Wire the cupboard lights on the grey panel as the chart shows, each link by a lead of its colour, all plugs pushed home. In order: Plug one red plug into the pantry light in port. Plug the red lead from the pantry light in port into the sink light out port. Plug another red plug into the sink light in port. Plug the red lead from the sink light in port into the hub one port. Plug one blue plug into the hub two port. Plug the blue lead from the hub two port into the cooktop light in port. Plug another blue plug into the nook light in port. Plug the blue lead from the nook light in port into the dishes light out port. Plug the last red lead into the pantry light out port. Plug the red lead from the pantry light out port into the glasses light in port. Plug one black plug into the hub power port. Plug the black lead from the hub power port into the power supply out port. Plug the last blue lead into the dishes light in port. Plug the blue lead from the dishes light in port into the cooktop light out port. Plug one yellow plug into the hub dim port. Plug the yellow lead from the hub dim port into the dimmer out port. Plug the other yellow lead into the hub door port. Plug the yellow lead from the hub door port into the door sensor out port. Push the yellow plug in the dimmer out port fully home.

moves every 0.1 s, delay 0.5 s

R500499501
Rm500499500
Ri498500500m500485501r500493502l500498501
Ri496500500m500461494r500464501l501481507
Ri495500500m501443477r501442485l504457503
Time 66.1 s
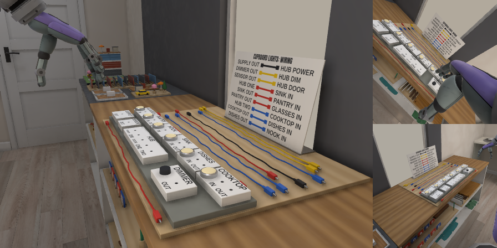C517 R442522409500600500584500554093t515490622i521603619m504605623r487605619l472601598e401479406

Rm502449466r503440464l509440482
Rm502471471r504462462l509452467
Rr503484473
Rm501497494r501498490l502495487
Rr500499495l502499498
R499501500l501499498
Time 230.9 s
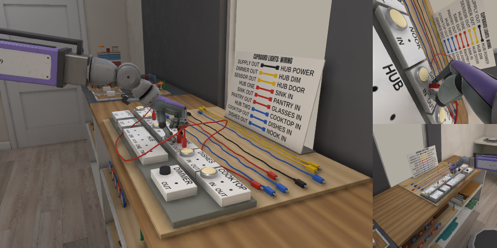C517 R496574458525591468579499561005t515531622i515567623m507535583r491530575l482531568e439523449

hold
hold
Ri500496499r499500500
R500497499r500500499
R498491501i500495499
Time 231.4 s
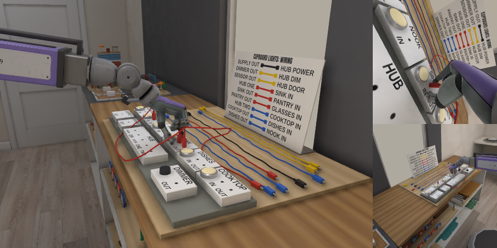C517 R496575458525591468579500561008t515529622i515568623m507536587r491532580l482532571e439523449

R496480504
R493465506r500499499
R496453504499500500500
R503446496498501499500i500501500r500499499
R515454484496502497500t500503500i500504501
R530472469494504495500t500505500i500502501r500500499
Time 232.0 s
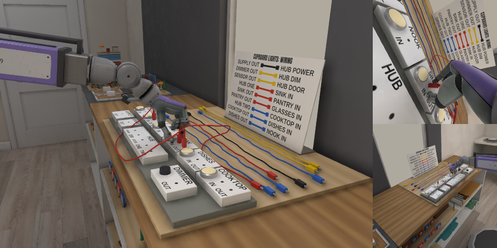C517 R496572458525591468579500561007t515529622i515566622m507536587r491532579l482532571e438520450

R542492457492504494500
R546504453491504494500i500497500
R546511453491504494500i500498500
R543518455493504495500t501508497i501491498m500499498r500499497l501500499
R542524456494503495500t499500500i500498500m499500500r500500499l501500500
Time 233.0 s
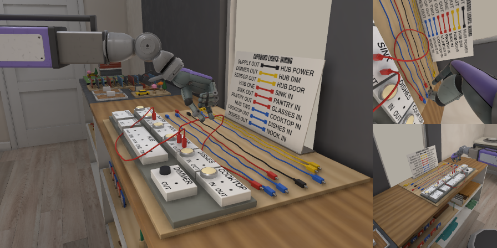C517 R520554433531582451584500554000t516537621i516560622m507536586r491531578l482532570e460511437

R516531482
R508521491r500500499
R502511497
R499503500
hold
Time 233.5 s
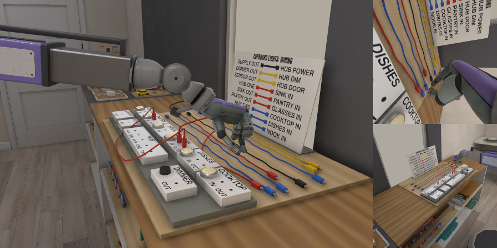C517 R538571414532579448585500553000t515535622i516561622m506537587r491531578l482532570e476526423

hold
hold
hold
hold
hold
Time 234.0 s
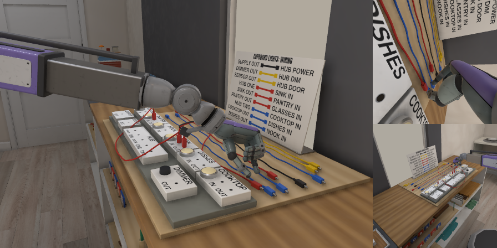C517 R542578410532579448585500553001t515534622i516562622m506537587r491531578l482532570e478532421

R499499500
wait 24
R497502503
R495506506500501500500
R494508508
R495508507
R497508504
R498508502
R499507500
R499506500
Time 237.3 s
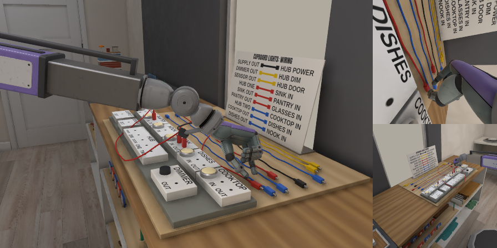C517 R540581412532579447585500552001t515534622i516562622m506537587r491531578l482532570e477534423

R499504500
R500503500t500495500i499505501
R501501500t500494500
R502501500t501494500
R503500500t501494501
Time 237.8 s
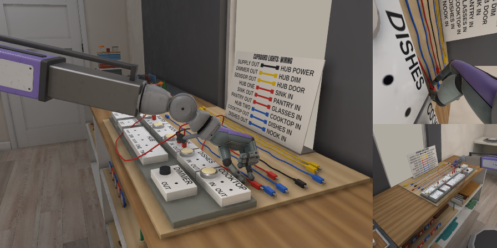C517 R539585413532579447585500552001t515534622i516562622m506537587r491531578l482532570e477537424

R504500501t502494501
R504500501
R504501500
R505501495
R505501490t501500501
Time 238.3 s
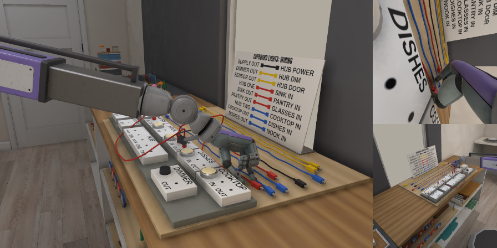C517 R540585414532579447585500552007t514530621i515567623m506537587r491531578l482532570e477538424

R504501488t501501501
R501501490i500498500
R500502493t500504500i501495499
R499502496t500505500i501495499
Ri500498500
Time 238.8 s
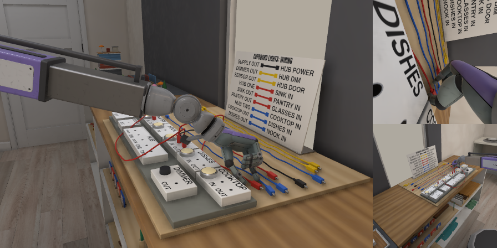C517 R542585413532579447586500552011t515526622i515567623m506537587r491531578l482532570e480538423

Rt500504500i499502500
Rt501505500
Rt501505500i500498500
Rt502505500i501496499
Rt502506499i501495499
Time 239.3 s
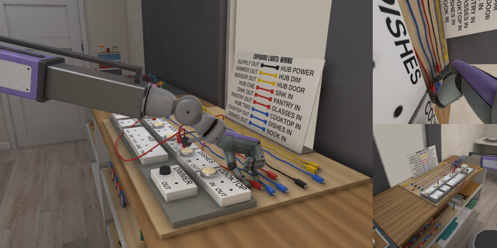C517 R542585410532579447586500552003t514531622i516562622m506537587r491531578l482532570e480538421

Rt501506499
R501502499t501507500i499504501
Rt502503499i499507501
Rt503508497i500501500m500499498r500500498l501500499
Rt504516493i502488497m500498496r500499496l501499496
R500501500t504519493i502483496m500498496r500499496l502499496
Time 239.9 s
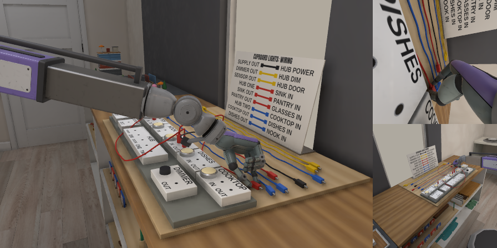C517 R542585410532579447586500552000t513534623i516560622m506537587r491531578l482532570e480538421

Rm501498496r500499496l502499496
Rm501498496r500499496l502500496
Rt503515494m500498496r500499496l501499496
Ri502485496m500498496r500499496l501499496
R499496499m500498496r500499496l501499496
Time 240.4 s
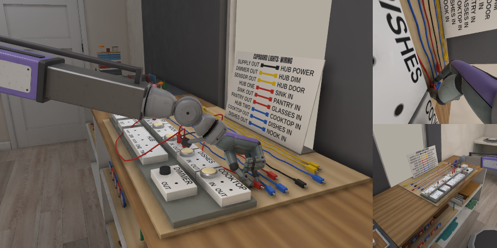C517 R543585410532579447585500552000t514541621i516564622m506536585r491531576l482531568e480538421

R499490499m500498496r500499496
R497476501502500501500t502513495i502488497m500498496r500499496
R492463504504500503500t501508497i501493498m500499496r500499496l500501499
R484454509508500505500t501507498i501495499m501499496
R474453514514499509500i501494499m501499496r500500497
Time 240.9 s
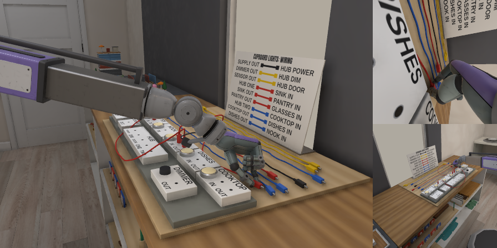C517 R543585410532579447585500552000t514540621i516562622m506535583r492529570l484530560e480538421

R468456518518498512500t501509497i501492498m500499496l500501500
R464459520520498514500t501511496i501489498m500499496
R463463521521498515500t502512495i502488497m500499496r500501497
R461464522523498516500t502514494i502486496m500499496
R459467522523498517500t502515494i502484496m500499496
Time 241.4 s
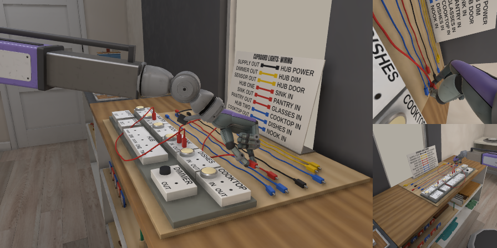C517 R537568414526586457585500552000t514540621i516563622m507534578r492528566l484531558e476520420

R458470523523498518500m500499496
R458474523523498519500l501500500
R457478524524497519500t502516493i502486496
R456485525524497520500
R456490525524497521500
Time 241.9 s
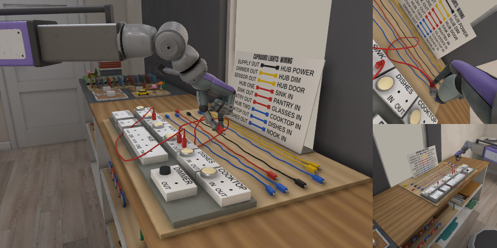C517 R517550426504600491583501556000t514541621i516563622m507533573r492529565l483531557e469500415

R456495526524497522500
R455500526523496522500
R458509525521496521500
R461520523520497520500
R473535516515498515500
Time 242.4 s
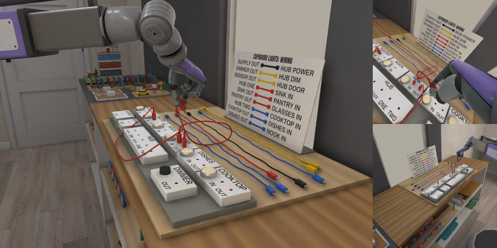C517 R495541440473592529580504560000t513541621i516562622m507533570r492529564l483531556e463497410

R486549507
R497553501
R500548500
R500533500
R499519500
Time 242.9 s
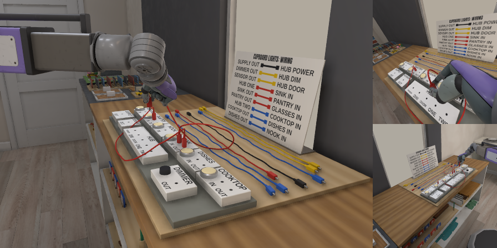C517 R474547453445564554574507567000t513541621i516562622m507533570r492529564l483531556e458514409

R499508499
Rt502511496i501490498
Rt502507498i501495499l500500501
Rm500500501l500500502
Ri501494499
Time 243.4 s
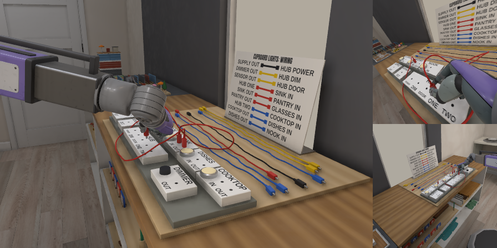C517 R474567453444561555574507567000t513541621i516562622m507533570r492529564l483531556e458532409

Rt501507497m500500502
hold
hold
R499502499
R499505498t501508497i501493499
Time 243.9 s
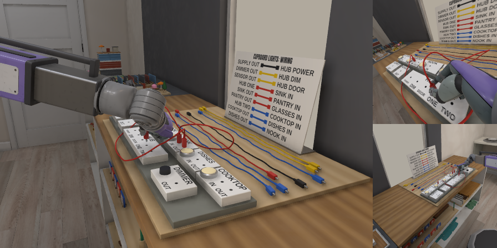C517 R473568453444562555574508567000t514541622i516563622m507533571r492529564l483531557e458532409

R499506498m500500499
R500505499t502509497
R500504500l501500500
R500504500
R499503500
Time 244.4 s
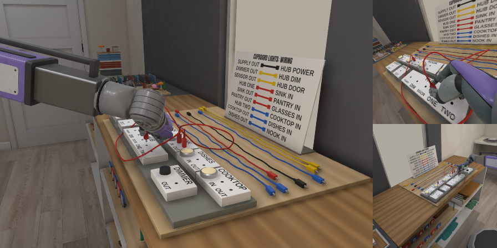C517 R473569453444562555574507567000t514540622i516563622m507533572r492529564l483531557e458533409

R499502500499500499500
R499500501494500493500t501511495i501491498m500500499
R498499502488499487500t501513494i501489497
R497498503483499482500t501515494i501487497
R497497504481499479500t501516493i502485496
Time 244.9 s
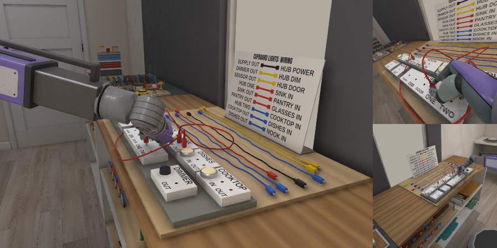C517 R473571452444562555574507567000t514540622i516563622m507533571r492529564l483531557e458535409

R497497503480499477500t502517492i503482495
R496498503480498477500t502515493i502484496m500500499
R496498503482498479500t502513494i501487496
R497499503485499483500t502515494i501485496
R499500501490500489500t503518492i502484496
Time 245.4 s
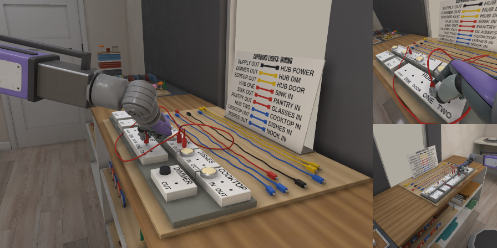C517 R473571453459582540575505566000t514541621i516563622m507533571r492529564l483531557e450526415

Rt503519491i502483495
R500500500i503483495
hold
hold
hold
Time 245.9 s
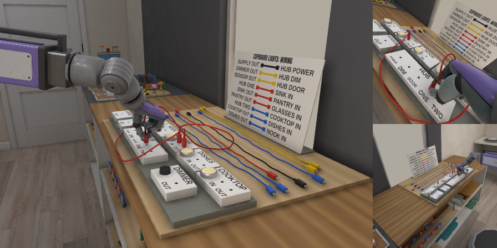C517 R473571453488598514574500567000t514541621i516562622m507533570r492529564l483531557e436519426

R500502500
R501505500t504521489i503479493
R500506499t504522489i503478493
R500507499
R500508499t504520490i500477492
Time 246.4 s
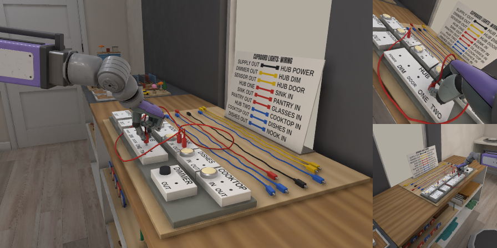C517 R473571453488598513574500567000t514541621i517562622m507533570r492529564l483531557e436519426

R500509499
R500509500t506520491
R500509500
hold
Rt508520490
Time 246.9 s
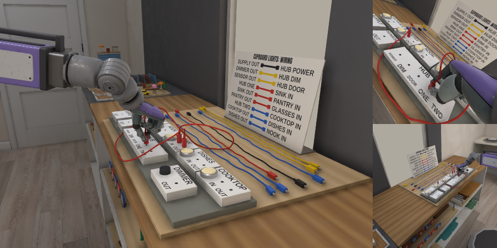C517 R473572453489598513574500567000t513543620i521562623m507533570r492529564l483531557e436520426

hold
hold
R500504500t505510496i499487497
R500503500t500499500i500499500r500500501
R500502500i500501500r500500501
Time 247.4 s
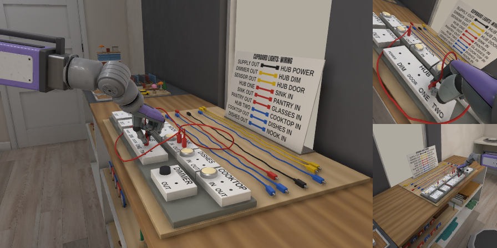C517 R473574453489598513574499567000t512543620i521562623m507533570r492529564l483531557e436521426

R500500500r500500499
Rt501500500r500500499
Rt501499500i500501500
R499499500t501495500i500505500m500500501r500500501l500500501
Rt502487500i498508500m500501508r499500503l499500502
Rt502488501i495505500m500502509r499499506l499500509
Rt502492501i496501499m500502509r499502509l500500506
Ri497498500m500502508l500501508
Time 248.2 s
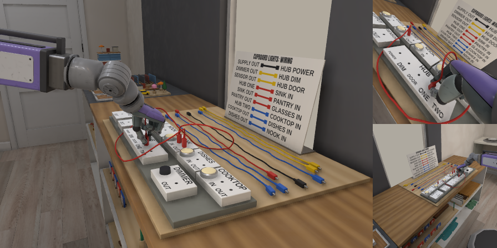C517 R473574453488598513574500567000t512541620i521564623m507533570r493529565l483531557e436521426

R500496499t501499501i498497500m500502507r500502505
R501489499m499501505r500501503l500501502
R502476498r500501502l500501502
R503462497m500501502l500501503
R505451495500500499500r500500501
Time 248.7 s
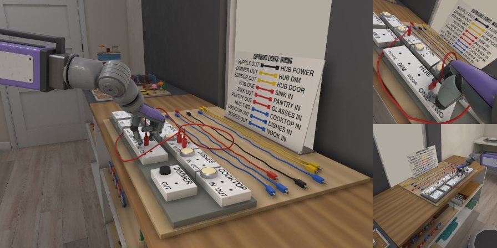C517 R473574453488598513574500567009t514528621i517570623m507534580r492529573l482531564e436521426

R508447493498501498500
R519455487495504496500t500502500i500497500
R535474478490508492500t501507498i501492499m500499498r500499498l501500500
R548491470486511489500t500502500i500498500m500499500r500500499l500500501
R553499468484511488500i500501500
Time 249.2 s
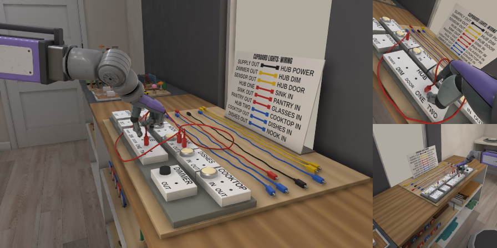C517 R474562452488599513574500567009t515528622i515568623m506536586r492532578l482532569e437510425

R553504468484511488500m500500501
R552509468483511489500t500499500
R550513469483511490500
R550517469483511490500
R548521471483511491500
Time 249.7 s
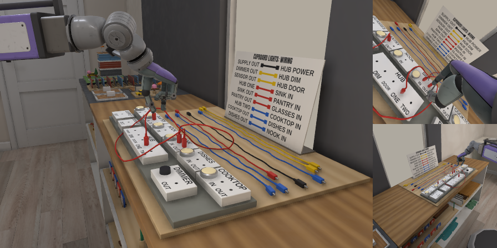C517 R490548442501600499581500558003t515531621i516563622m507536586r492531578l482532570e445499424

R547524472483510492500
R546527473483509493500
R545529474484509493500
R542530476485509494500
R540533476485509495500
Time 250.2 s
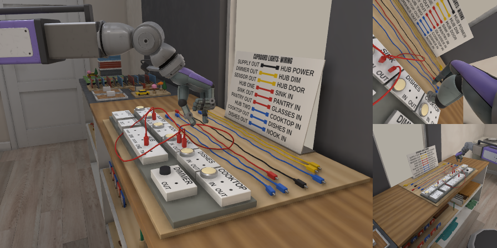C517 R516553425513594470591500542005t515530622i515565623m507536587r492531578l482532570e462506426

R534533480487507496500
R526532485490505496500
R516526491493503497500
R506518496
R501509499
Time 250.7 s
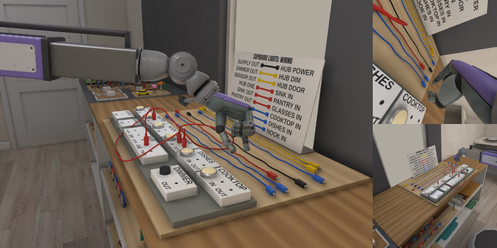C517 R538567410515582444596501526006t515530622i515565623m507536587r492531578l482532570e482523429

hold
R499500500
hold
hold
R503502500
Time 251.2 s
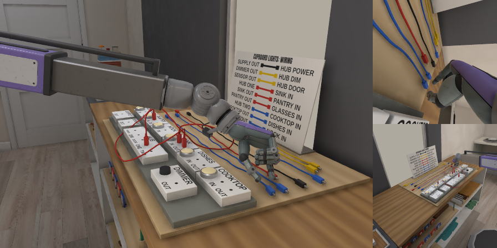C517 R548580404513573433598500520006t515530622i515565623m507536587r492531578l482532570e490536429

R506505501500500501500
R505508501
R501508501
R499507500
R499506500t500501500i500498500
R499505500t500505500i501495499
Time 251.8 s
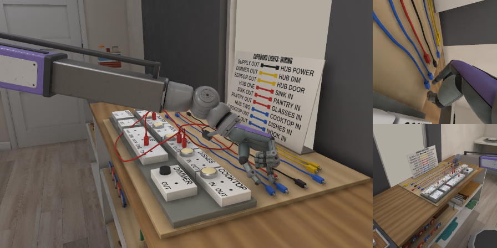C517 R549581404514573433598500520006t515530622i515565623m507536587r492531578l482532570e491537430

R499503500
hold
R500501499t501505500i499503501
Rt501505500
Rt501506500
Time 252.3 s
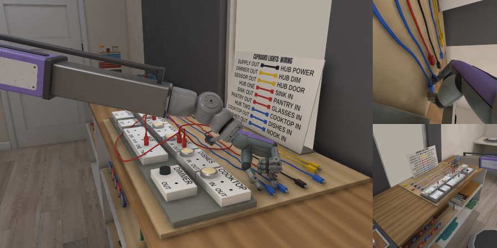C517 R550585405513573433598501520005t515530622i515564622m507536587r492531578l482532570e492540430

Rt502506500i500498500
Rt502507499i500496499
Rt503508499i501495499
hold
Rt503506497i500499500m500500499
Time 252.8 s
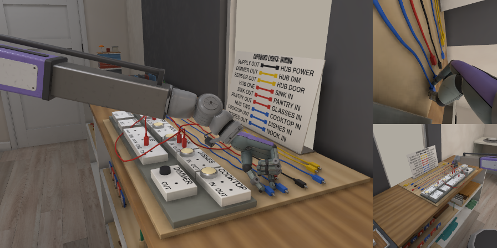C517 R550586405513573433598501520001t513534623i516564622m507536587r492531578l482532570e492540430

Rt504512495i501493499m500499496r500499497l501499498
Rt504518492i502487497m500498496r500499496l502499496
Ri502486496m500498496r500499496
Rt504519493i503484495m500498496r500499496l502500496
R499497500m500498496r500499496l501499496
